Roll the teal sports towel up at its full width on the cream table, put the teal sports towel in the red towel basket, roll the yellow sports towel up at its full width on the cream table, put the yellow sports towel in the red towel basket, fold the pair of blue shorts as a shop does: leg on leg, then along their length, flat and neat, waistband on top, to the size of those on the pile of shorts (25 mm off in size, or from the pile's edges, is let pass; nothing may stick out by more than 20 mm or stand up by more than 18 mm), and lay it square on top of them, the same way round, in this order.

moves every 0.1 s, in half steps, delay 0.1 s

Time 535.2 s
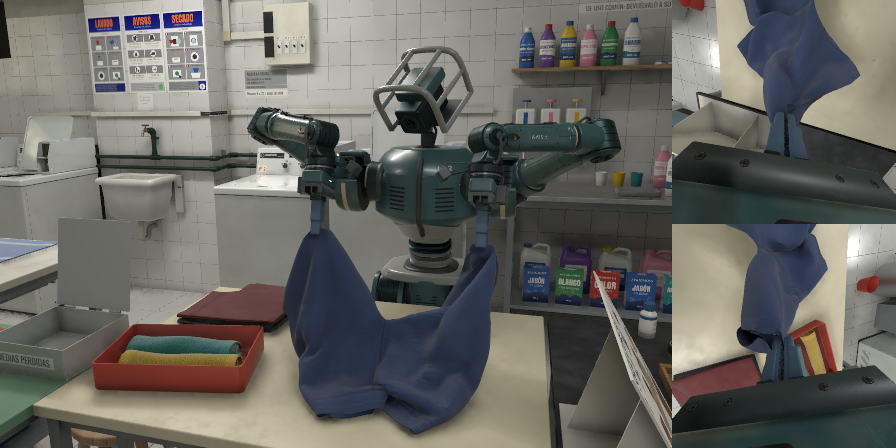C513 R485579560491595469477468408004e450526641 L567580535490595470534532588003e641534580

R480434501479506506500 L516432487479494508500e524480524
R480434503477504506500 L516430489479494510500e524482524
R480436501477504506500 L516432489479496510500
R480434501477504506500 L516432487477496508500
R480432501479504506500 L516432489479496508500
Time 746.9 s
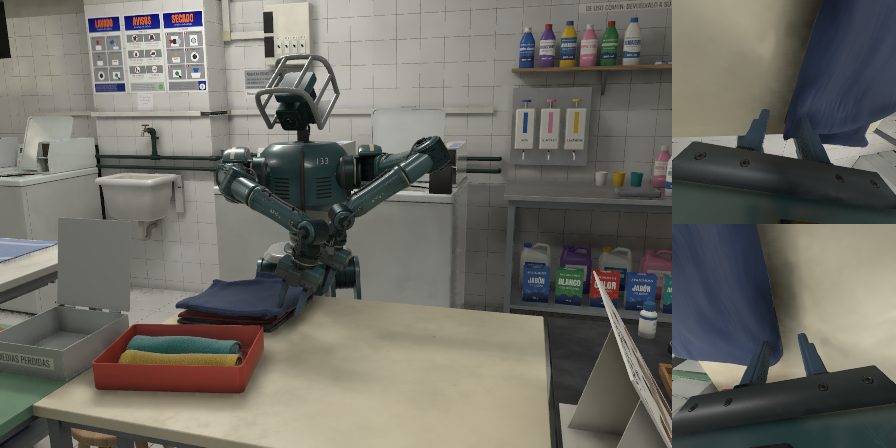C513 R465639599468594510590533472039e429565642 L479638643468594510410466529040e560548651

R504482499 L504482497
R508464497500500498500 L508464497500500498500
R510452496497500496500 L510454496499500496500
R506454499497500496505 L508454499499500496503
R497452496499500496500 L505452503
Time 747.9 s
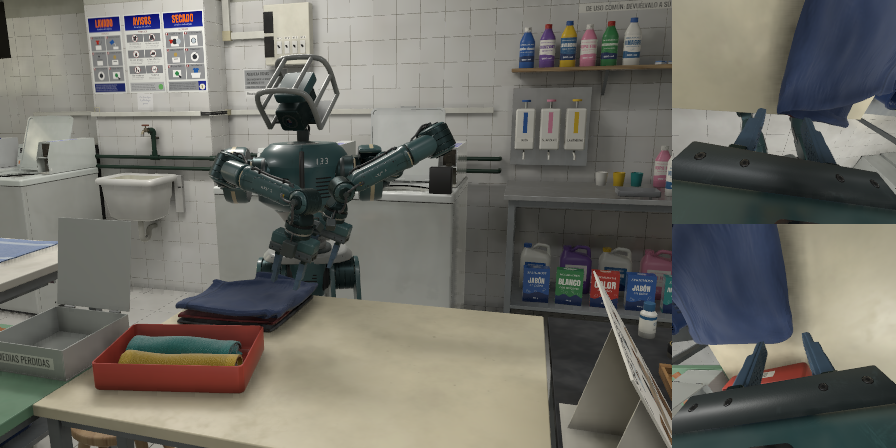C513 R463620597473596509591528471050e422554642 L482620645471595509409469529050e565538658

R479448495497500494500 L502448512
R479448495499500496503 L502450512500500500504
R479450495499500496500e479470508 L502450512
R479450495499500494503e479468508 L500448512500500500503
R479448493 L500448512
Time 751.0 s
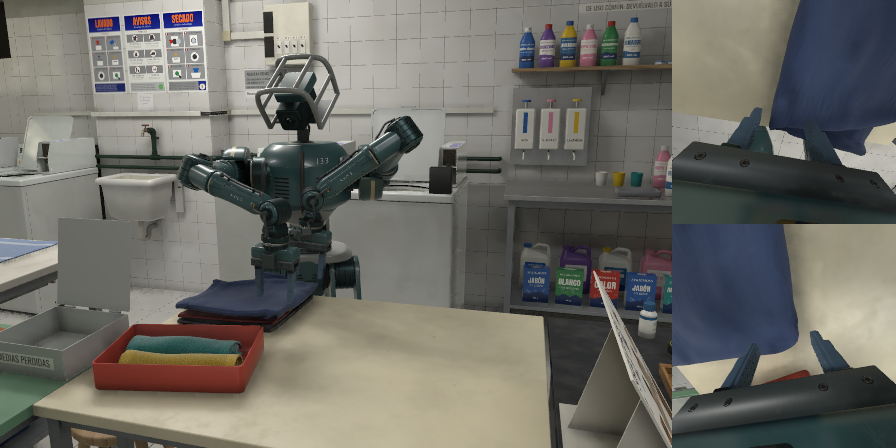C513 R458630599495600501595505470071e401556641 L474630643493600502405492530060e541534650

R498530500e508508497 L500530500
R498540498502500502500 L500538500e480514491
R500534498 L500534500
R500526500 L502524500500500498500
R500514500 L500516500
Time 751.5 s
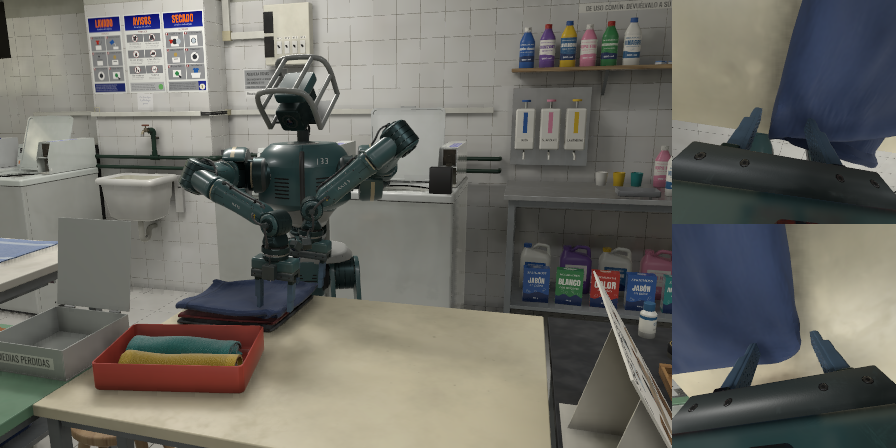C513 R457638598494600502595506470071e402558641 L474637643493600502405493530060e538537648

R500508500 L500510502
R500508500 L500508502
R500508500 L500508500
R500508500 L500508500
R500510500 L500508500
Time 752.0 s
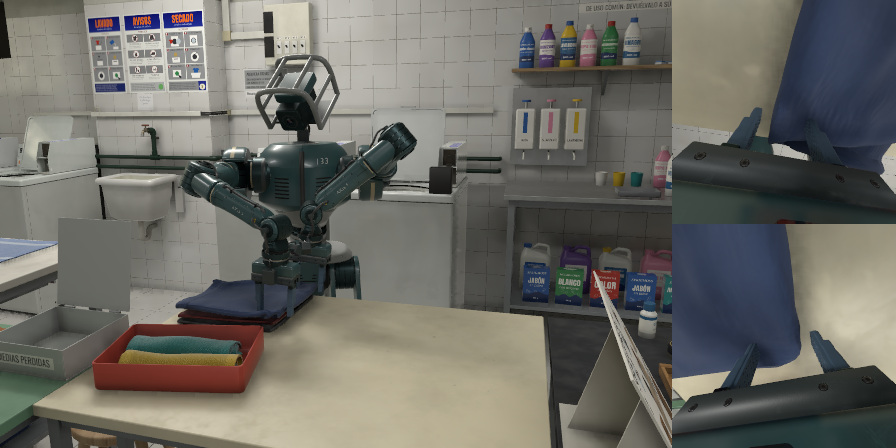C513 R457640598494600502595506470071e403560640 L474640643494600502405494530060e536538647

R500510500 L500508500
hold
L502504500
hold
L502504500500500500497
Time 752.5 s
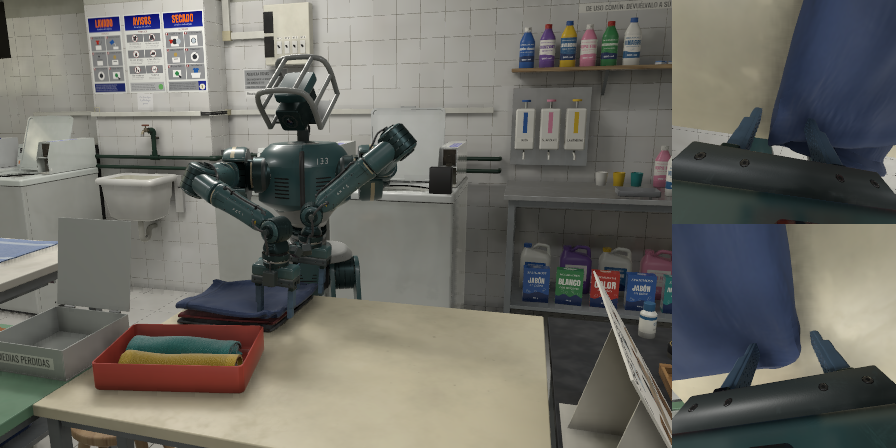C513 R457641598494600502595506470071e403561640 L474641643494600502405493530060e536539647

hold
hold
hold
hold
R498504500500500500496 L500504500500500498497
R496504501500500500491
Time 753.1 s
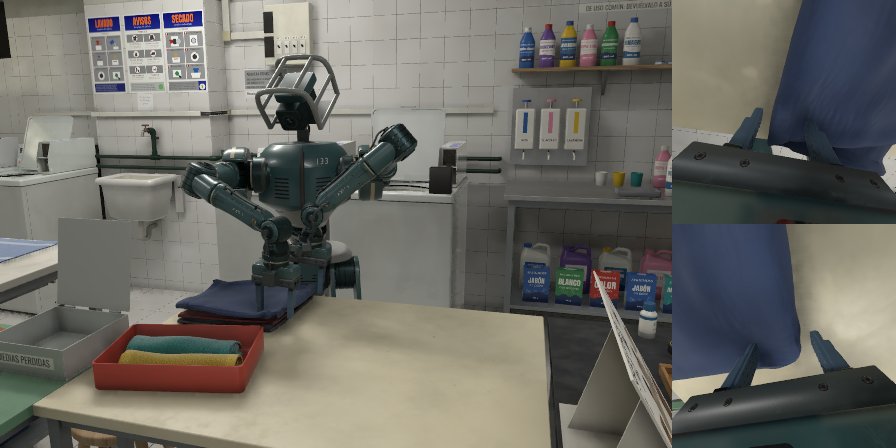C513 R457641598494600502595506470071e403561640 L474641643493600502405493530055e536539647

R494506503 L498506502502500498497
R496506503498498498495 L498506502502500498494
R496506501
R496506501500500500494 L500506500500500500496
R494506501 L498506500
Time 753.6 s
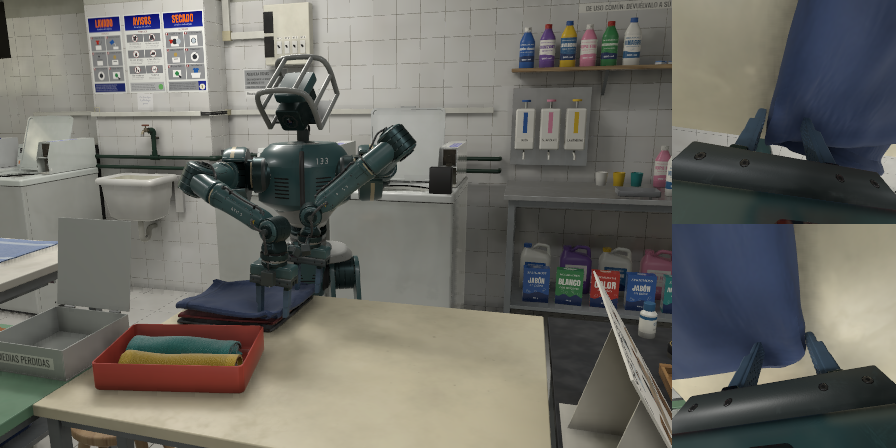C513 R456641599493600502595507470054e402561640 L473641644493600502405492530046e536539646

R496506503500500500495 L498506502500500500497
R494506503 L498506502
R496506503500500500494 L500506500502500498496
R494506501502500502500 L498506500502500500500
R496506501502500502494 L498506502502500500496
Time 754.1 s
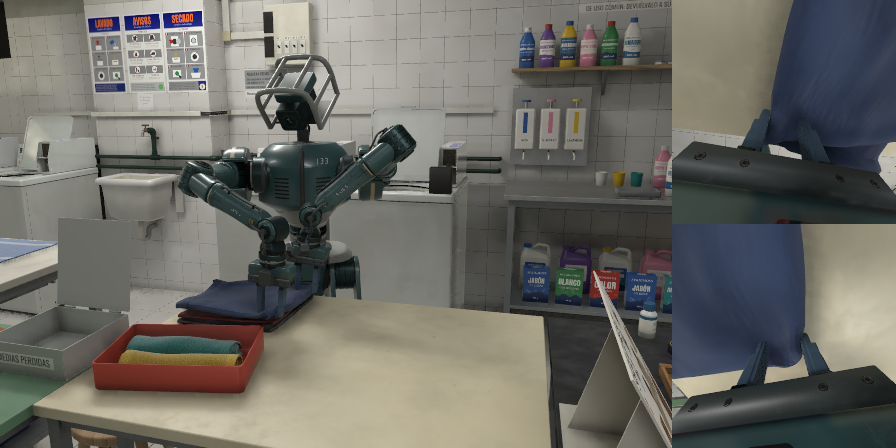C513 R454641599492600502595508470043e401560641 L472641644491600503405491530039e536540646

R494506503 L498506502
R494506503500500502494 L498506500500500500497
R492506503
R492506503503500504500 L500506502500500500497
hold
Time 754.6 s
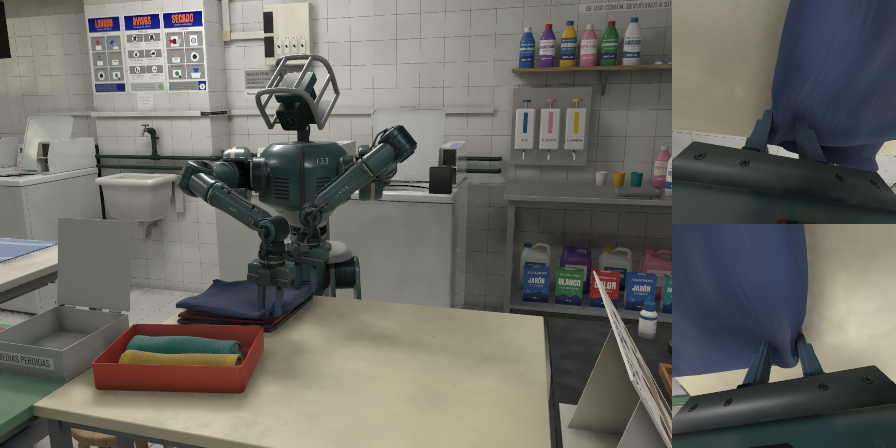C513 R453641600491600503595510470033e401560641 L471641644490599503405490530031e536540646

hold
hold
R494508503500500502496 L498506502502500500497
R492508503501500504492 L496508503502500502504
R488508504501500506500 L494508503503500504500
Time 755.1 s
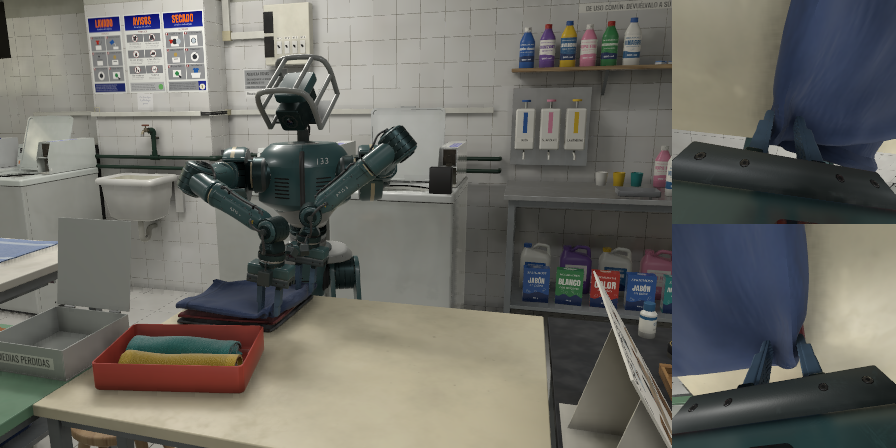C513 R453641600489599503595511470029e401560641 L471641644489599503405489530026e536540646

R490508504503500506495 L494508503503500504504
R490508504 L492508503505500503500
R490510502503500504494 L492508503505500505505
R490508502503500506500 L492508503503500506500
R492510503503500508500 L492508503
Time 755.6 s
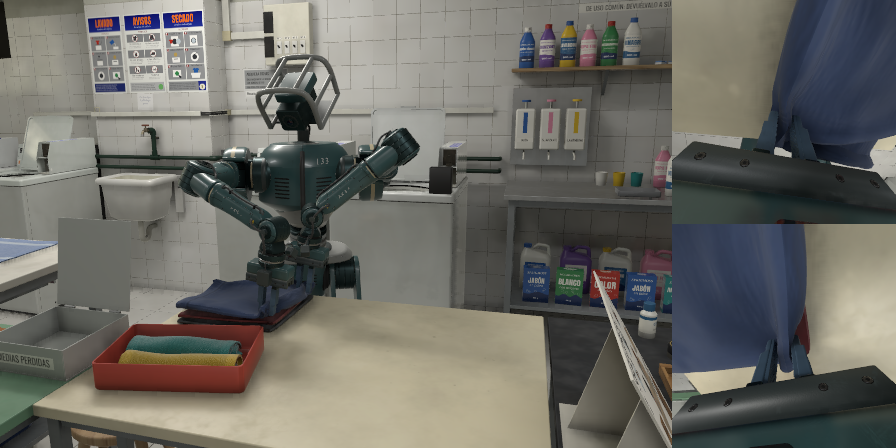C513 R451641600486599504594515470018e402560641 L470641645486599505406485530018e538542646

L494508503503500504500
R494510501
hold
hold
R488510502500498502491 L489506506500500502490
R487510504501498504491 L485506509501500504500
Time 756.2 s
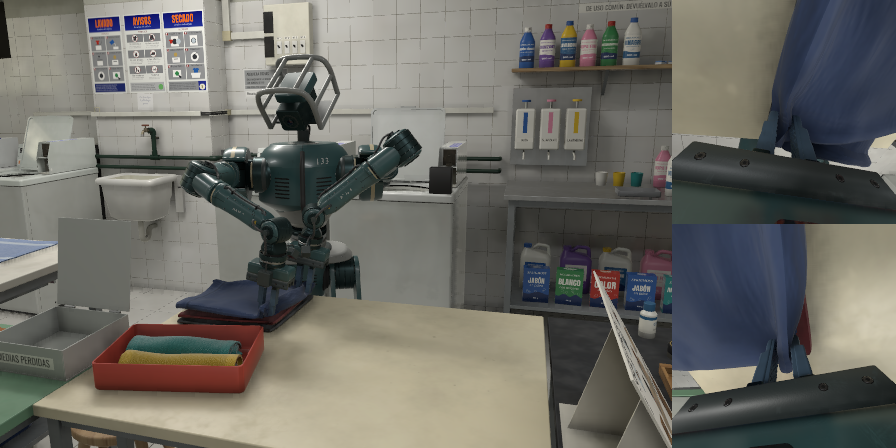C513 R451641601483598505594517470018e403560640 L470641645484599506406483530018e539543646

R487512504503500504492 L485508507503500504492
R490512502502500502494
R494512501502500500494
R494512501500500500494
R492514501500500502495
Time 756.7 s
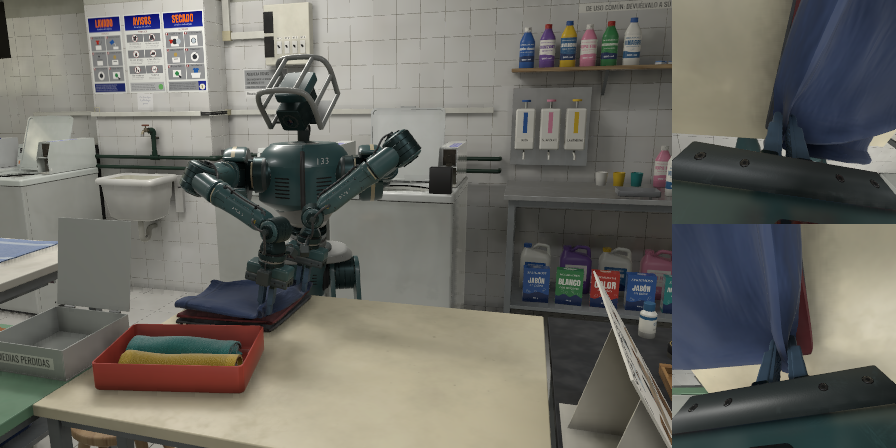C513 R450641601482598506594519471010e403560640 L468641645482598506406481529007e539543646

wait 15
L496508503
hold
hold
L496508501
R494514499
R494516499 L496508501500502502500
hold
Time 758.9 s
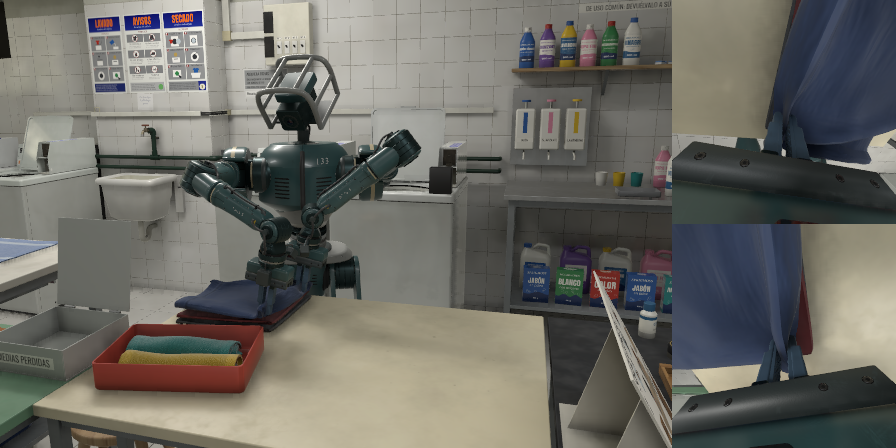C513 R450641601482598506594519471011e403560640 L468641645482598506406481530007e539543646

R494510499 L496504499
R494504499500502502500e502494500 L496496501502500502500e500494502
R494496499e504490499 L494488501503500504500
R494490501503500504500 L496484501501500504495
R494488501 L496482501501500504500
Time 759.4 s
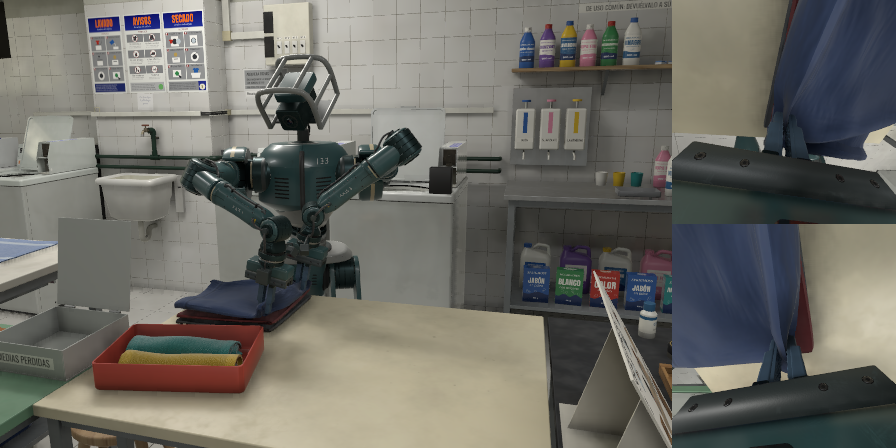C513 R450639601481598506593520470009e403559640 L467639646480598507407479530005e539542646

R498484500501500504500 L498482500501500504500
R500482500 L498482500
R500480500500500502500 L498480500500500502500
R500480500502500502500 L496480501503500504500
R500480500 L498482500
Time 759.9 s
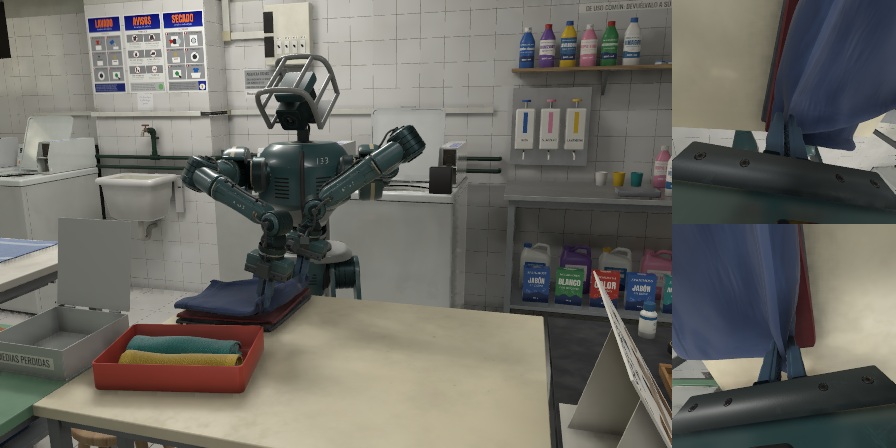C513 R449635601478597507593523470008e404557641 L467634646478597507407477530004e542540647

R500486500500500502500 L500488500500500502500
hold
hold
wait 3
R502502500
hold
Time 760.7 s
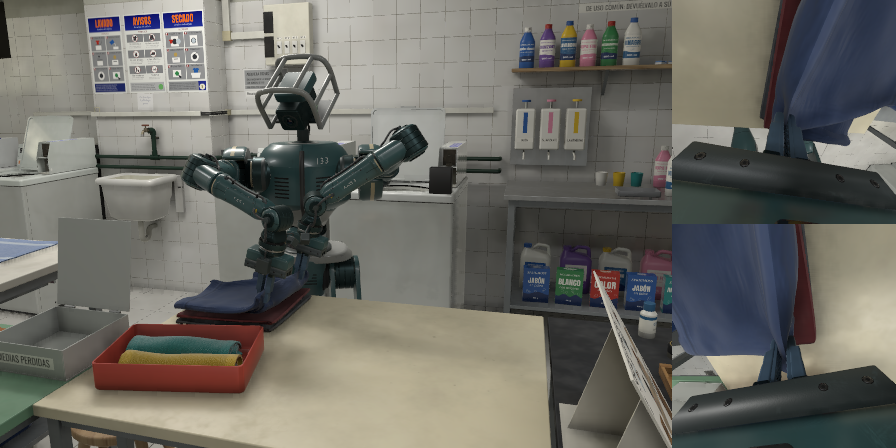C513 R449633601477597508592524470008e404555641 L467632646477597507408476530004e544539648

hold
hold
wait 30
R500506500 L500508500
R502514500500500498500 L502516498500500498500
R502518500 L502520498499500496500
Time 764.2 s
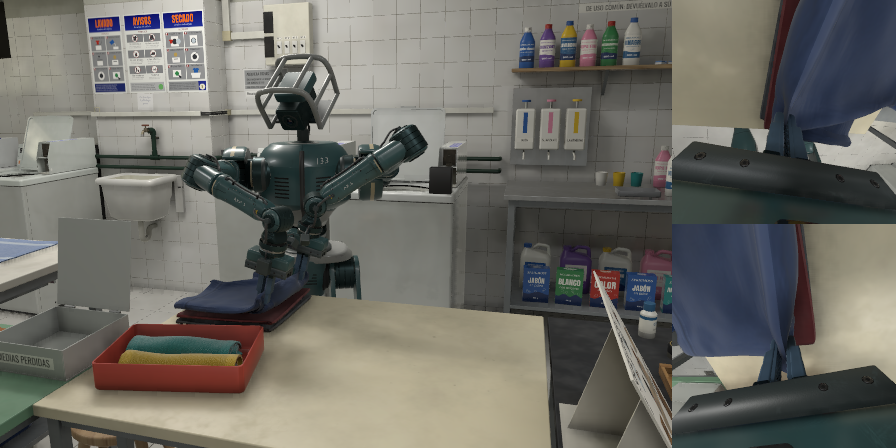C513 R449634601477597508592524470008e404556641 L467633646477597507408476530004e544540648

R502518498497500496500 L502520500499500496500
R502518500497500496500 L504520499499500496500
R502518500499500496500 L504520497
R502518500499500496500 L502518498499500496500
R502516498497500496504e498502500 L502518500499500496510
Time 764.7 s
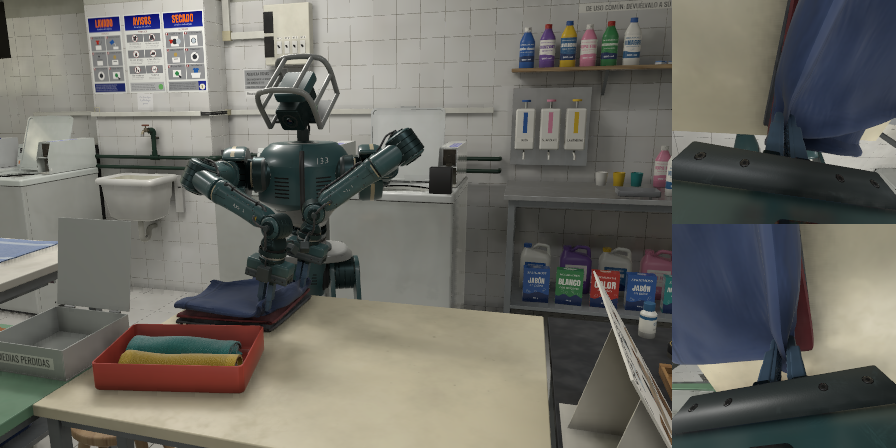C513 R450638601481598507593521470009e403559640 L468638645480598507407479530004e541542646

R502512500497500496500 L504512499497500494506e486494500
R504506497497500494507 L508506499497500494512e486490502
R506500497499500494500 L508500499497500494500
R508498497499500494510 L508500497499500494518
R510500496497500492500 L508500497499500494500
